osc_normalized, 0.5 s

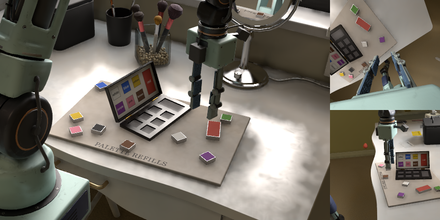R 451 -203 203, -1 0 -100, -42 -91 0, 44. Base. Camera -464 -467 812, 77 31 -55, 39 -92 5

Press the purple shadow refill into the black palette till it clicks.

[0.081, -0.014, -0.103, 0.002, 0.010, -0.170, 0.36, 0.000, 0.000, 0.000]
